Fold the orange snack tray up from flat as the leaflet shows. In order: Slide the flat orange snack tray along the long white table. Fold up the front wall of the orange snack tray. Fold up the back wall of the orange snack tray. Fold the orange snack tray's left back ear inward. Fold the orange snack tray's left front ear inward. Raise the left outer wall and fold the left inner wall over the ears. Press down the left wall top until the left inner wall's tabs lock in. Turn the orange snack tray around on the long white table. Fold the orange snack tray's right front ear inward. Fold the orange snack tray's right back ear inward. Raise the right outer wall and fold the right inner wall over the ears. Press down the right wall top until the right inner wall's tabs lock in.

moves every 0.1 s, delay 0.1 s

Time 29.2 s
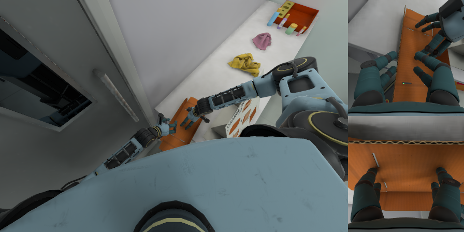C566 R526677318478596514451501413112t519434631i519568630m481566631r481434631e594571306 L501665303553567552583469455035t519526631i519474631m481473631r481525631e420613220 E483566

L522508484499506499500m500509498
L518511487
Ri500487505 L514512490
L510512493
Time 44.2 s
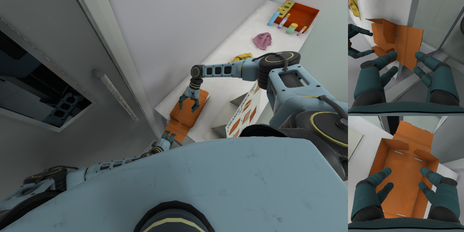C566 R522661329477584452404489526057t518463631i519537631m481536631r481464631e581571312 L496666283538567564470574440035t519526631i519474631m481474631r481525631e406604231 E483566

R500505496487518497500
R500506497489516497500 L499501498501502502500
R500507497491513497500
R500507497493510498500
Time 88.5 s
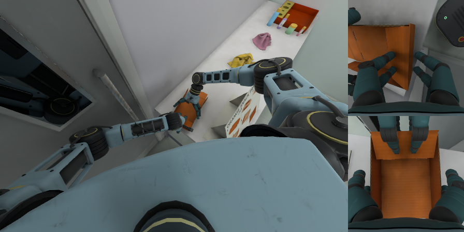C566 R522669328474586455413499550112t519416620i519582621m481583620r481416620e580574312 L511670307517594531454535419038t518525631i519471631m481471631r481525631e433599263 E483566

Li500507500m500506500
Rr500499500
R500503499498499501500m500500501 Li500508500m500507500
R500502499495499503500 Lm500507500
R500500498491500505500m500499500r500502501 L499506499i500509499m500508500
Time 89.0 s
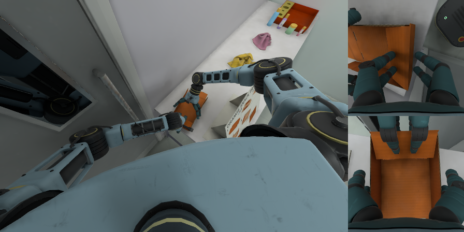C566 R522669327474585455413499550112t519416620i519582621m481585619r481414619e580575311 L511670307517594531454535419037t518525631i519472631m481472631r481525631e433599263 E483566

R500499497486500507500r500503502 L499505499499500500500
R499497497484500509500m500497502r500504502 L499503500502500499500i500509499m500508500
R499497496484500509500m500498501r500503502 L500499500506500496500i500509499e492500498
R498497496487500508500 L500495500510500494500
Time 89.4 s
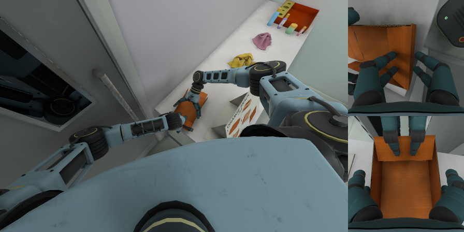C566 R522668327468576444413500550112t519416620i519582621m481584620r481415619e576579310 L511670307518593532454537419034t518525631i519475631m481475631r481525631e432599262 E483566

R498498496490500506500r500503502 L499491498512500493500
L498490497512500493500i500504499
R499500496496500502500r500504502 L498490496510500494500m500502499
Lt500499499i500496500m500497499r500499499
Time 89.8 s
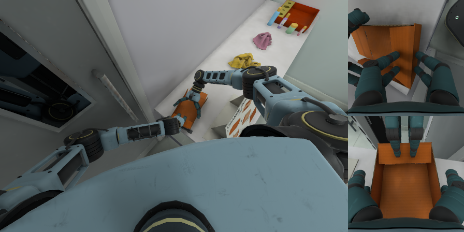C566 R522667326463568437413500550112t519416620i519582621m481584620r481415619e573581309 L511667307525587543457550425029t518526632i519481630m481480631r481526632e427600259 E483566

Rr500504502 L500496498504500498500i500494501m500495500
hold
Rr500503502
hold
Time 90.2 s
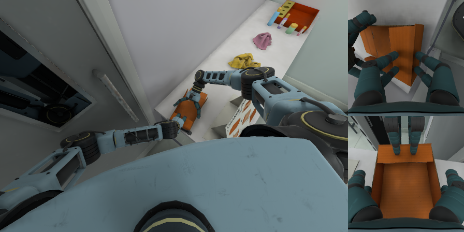C566 R522667326463568436413500550112t519416620i519582621m481584620r481416620e573582309 L511666307527584547459554427034t518526631i519476631m481476631r481526631e426601258 E483566

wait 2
Lr500498500
Rr500504502 L499499498t500499500
L498499497
L498499497
hold
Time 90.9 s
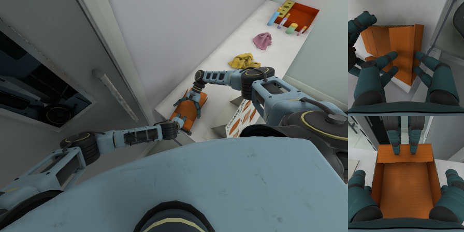C566 R522667326463568436413500550112t519416620i519582621m481584620r481416620e573582309 L511666307527584547459554427034t518525631i519475631m481475631r481525631e426601258 E483566

Rm500497502
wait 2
Rt500496498i500506497m500501500r500498500
Rm500502499r500497499
Rt500497498r500497499
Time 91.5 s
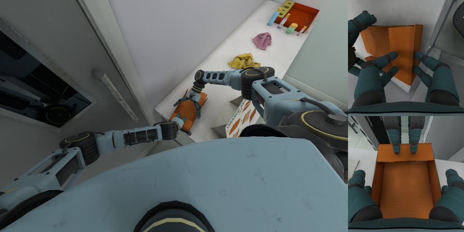C566 R522667326463568436413500550112t519414619i519585619m481586619r481415619e573582309 L511666306527584547459554427034t518525631i519475631m481475631r481525631e426601258 E483566

Rm500501500
R499500498
Rr500501501
Rr500502501
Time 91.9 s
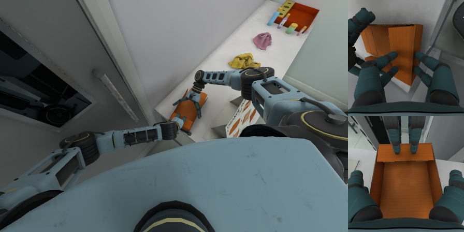C566 R522667326463567436413500550112t519412618i519588618m481589617r481411617e573582309 L511666306527584547459554427034t518525631i519475631m481475631r481525631e426601258 E483566

Rm500498501
hold
Rm500497501r500502501
hold
Lr500499500
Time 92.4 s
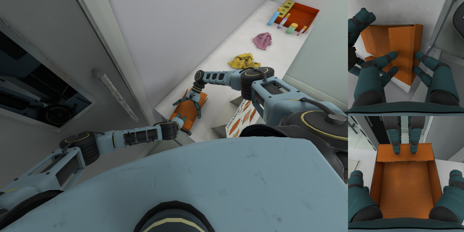C566 R522667326463567436413500550112t519412618i519588618m481586619r481413618e573582309 L511666306527584547459554427034t518525631i519475631m481475631r481525631e426601258 E483566

hold
Rm500501499 Lr500499500
Rm500502499 L499499497r500500499
R499498498 L497498495502500499500r500500499
R499497498m500503499 L496497493503500498500r500500499
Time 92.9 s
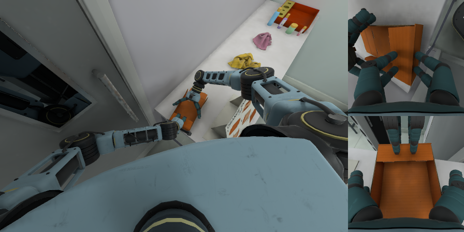C566 R522667326463567436413500550112t519412618i519588618m481586618r481413618e573582309 L511666306527584547459554427034t518525631i519475631m481475631r481525631e425601258 E483566

R499496498r500499499 L496497492504500498500r500500501
R499496499m500501500 L496497493503500498500r500500501
R499497499 L497498495
Rm500499500
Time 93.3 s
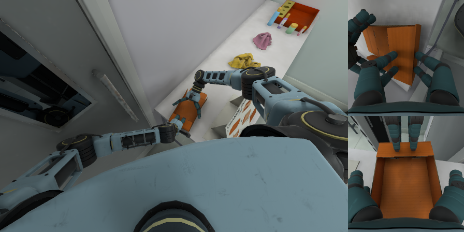C566 R522666325463567436413500550112t519412618i519588618m481589617r481414619e573581309 L510665304529582550460558429034t518525631i519475631m481475631r481526631e423601256 E483566

L499500498501500500500
hold
Rm500499500
hold
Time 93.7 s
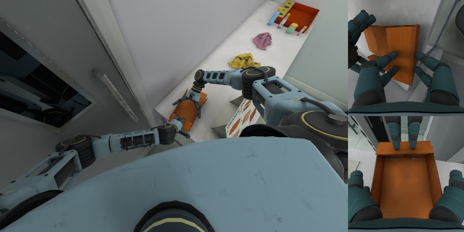C566 R522666326463567436413500550112t519412618i519588618m481588617r481414619e573581309 L510665304529581551460558429034t518525631i519475631m481475631r481526631e423602255 E483566

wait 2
R499499498
hold
Rm500502499
hold
R500499498
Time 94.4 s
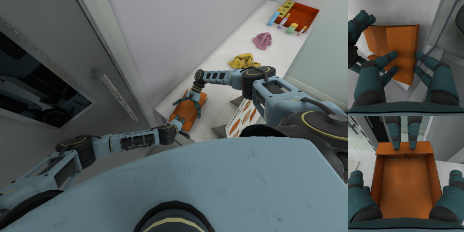C566 R521666325463567436413500550112t519412618i519588618m481588617r481414619e573581309 L510665304529581551460558429034t518525631i519475631m481475631r481526631e423602255 E483566

Rm500499500
hold
hold
hold
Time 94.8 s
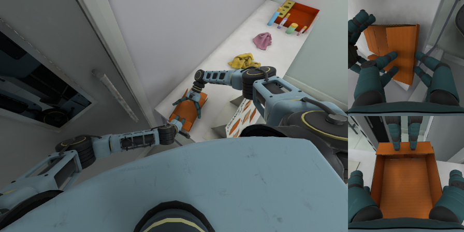C566 R522666325463567436413500550112t519412618i519588618m481586619r481414619e574581309 L510665304529581551460558429034t518525631i519475631m481475631r481526631e423602255 E483566

Rm500502499
hold
Rm500503498 L500499496501500499500
R499499498m500501500 L501500492502500499500
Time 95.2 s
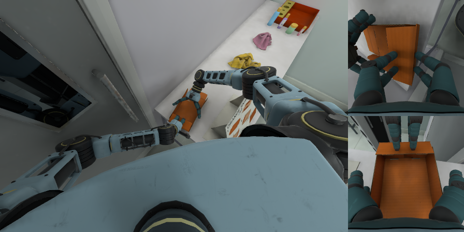C566 R522666325463567436413500550112t519412618i519588618m481588617r481414619e574581309 L510665304529581551460559429034t518525631i519475631m481475631r481526631e422602255 E483566

R499499497 L503500488502500499500
R499499496m500499501r500498499 L505501485502500498500
R500500495500499500500 L507501487502500499500
R500500495m500499500 L509501491
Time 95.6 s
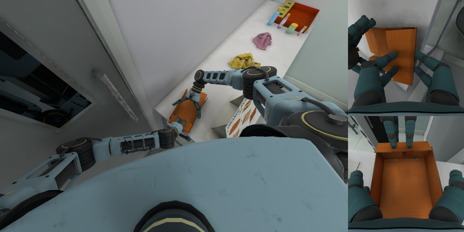C566 R521666325463567436413500550112t519412618i519588618m481588618r481412618e574581309 L511665300530579553461561431034t518525631i519475631m481475631r481526631e423603253 E483566

L510501497499500501500
L510501502497500501500
Rr500501501 L509502507495500502500
R499500498r500502501 L509503511493500504500
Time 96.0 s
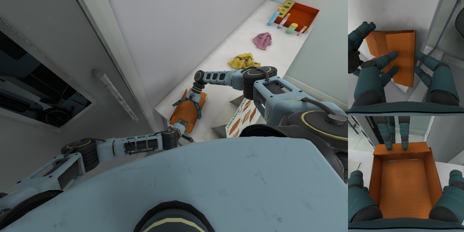C566 R522666324464567435413500549112t519412618i519588618m481587618r481411617e574581309 L514666300529581551460559429034t518525631i519475631m481475631r481526631e426604254 E483566

L508504513490500506500e521491519
L507504512487500507500e523490521
L505505509489500506500r500499499e519492516
L503508504494500503500e512496508
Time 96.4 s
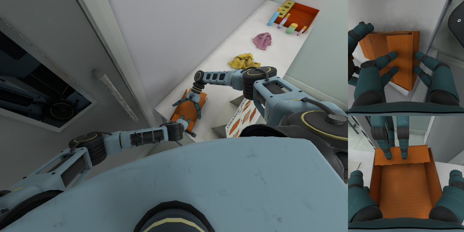C566 R521666324464567435413500549112t519412618i519588618m481587618r481413618e574581309 L517668304523588541457547423034t518525631i519475631m481475631r481526631e433602260 E483566

L500510500e506500501
R499499498 L499511497501500499500
L498511496
L497511495
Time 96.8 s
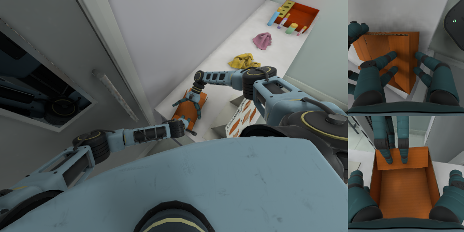C566 R521666324464567435413500549112t519412618i519588618m481587618r481413618e574581309 L517671304523589540457546423035t518525631i519474631m481474631r481525630e434602259 E483566

hold
hold
Rr500499499 Li500503499
Li500504499m500504499
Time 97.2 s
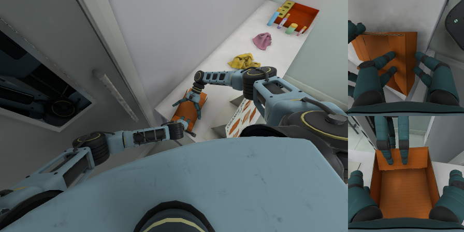C566 R521666324464567435413500549112t519412618i519588618m481587618r481413618e574581309 L516672304523588541457547423038t518525631i519471631m481472631r481525630e433603259 E483566

Li500505499
Rr500498499 Li500506499m500505499
Li500507500m500505500r500501501
Rr500498499 Lm500506500
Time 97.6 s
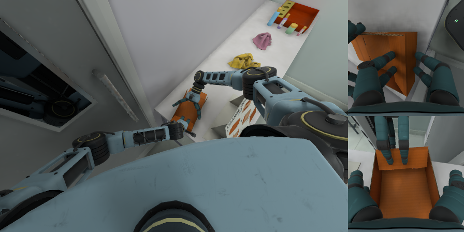C566 R521666324464567435413500549112t519412618i519588618m481587618r481412617e574581309 L516672304523588541457547423037t518525631i519472631m481472631r481525631e433603259 E483566

Rm500499501r500501500 Li500503500m500503500r500500501
R502494498500499500500t500512507i500488507m500487508r500512507 L499504498497500502500t500496500i500501500m500501500r500495500
R504487497500496500500r500512508 L499505498494500504500i500499500m500499500
R505478498500495500500t500511507i500489507r500513508e509485505 L499505498489500507500t500496500r500494500
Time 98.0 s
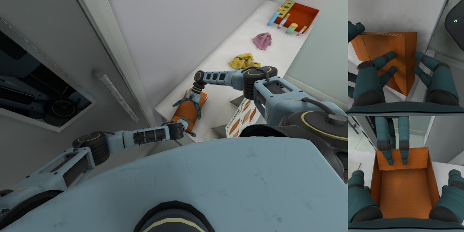C566 R522665324464567435412500548112t519420623i519581622m481580623r481418621e576581310 L516672304522589540457545422036t518522631i519470631m481471631r481523631e434602259 E483566

R504472500499496501500t500511506i500491505m500489506r500497498e510483505 L499506498484499509500t500496500r500495500
R504473503498498501500t500512506i500487507m500488506 L500507498482499510500t500496500i500500501m500500501r500495500
R503478503497499501500t500512505i500487506m500489505 L500508499482500510500t500496500i500500501m500500501r500495500
R502486503497499501500t500510503i500489505m500490503 L500509499484500509500t500496501m500500501r500495500
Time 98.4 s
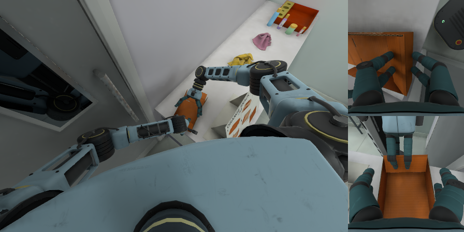C566 R524657325466566433411500545112t519435630i519567630m481566630r481416620e579576311 L516672304513596524453527416032t518517631i519469630m481469631r481517631e440600263 E483566

R500492502t500513501i500491502m500489501 L499510499486500508500t500496500r500495500
Rt500513501i500486501m500486501 L499510499488500507500t500495500i500499501m500499500r500495500
Rt500512500i500487500m500487500 L499510499489500507500t500494500r500495500
Rt500512500i500488500m500488500 L501504499489500506500t500495500r500495500
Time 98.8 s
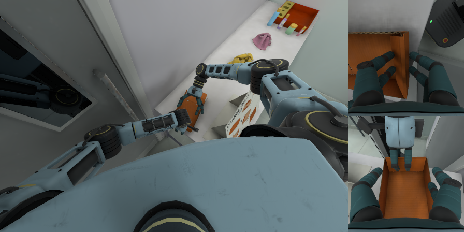C567 R523655324466565431410500544088t519450631i519553631m481552631r481415620e578575310 L516675302506599511452513413027t518511631i519468631m481469631r481511631e446599263 E483566

Rt500511500i500489500m500488500 L499500497490500506500t500495500r500501500
Rt500511500i500488500m500488500 L498500496490500505500t500495500r500502500
R499499498t500504500i500488500m500489500 L498500496490500505500t500495500
Rt500504500i500496500m500495500 L499500497492500504500t500495497i500510498m500509499r500489496
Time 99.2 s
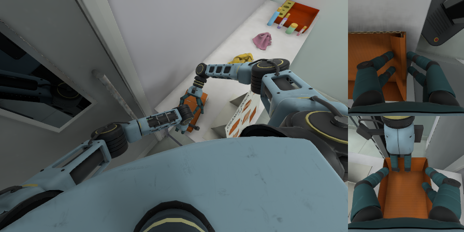C566 R523655324466565432410500544066t519460631i519543631m481541631r481415620e578575311 L515675302501600501452502412023t518507631i519468631m481469631r481512631e451597265 E483566

Rt500503500i500495500m500496500 L499500498t500488492i500525493m500524494r500475488e511493506
Ri500496500m500495500r500504503 Lt500481487i500537486m500537486r500465478
Rt500512499i500481498m500481498r500517509 L499499499499500501500t500482488i500534486m500533486
Rt500501500i500498500m500499500r500511507 Li500529487m500529487
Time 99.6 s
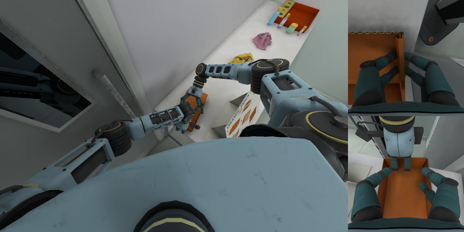C566 R523655324466565431410500544055t519464631i519536631m481534631r481419622e578575311 L515675301498600497452497413000t518499626i519482628m481482628r481499626e453596266 E483566

Rm500503500r500509506 Lt500488492i500522490m500523489r500479484
Rr500511505 Lt500488493
Rr500511504
Rt500499500r500512503
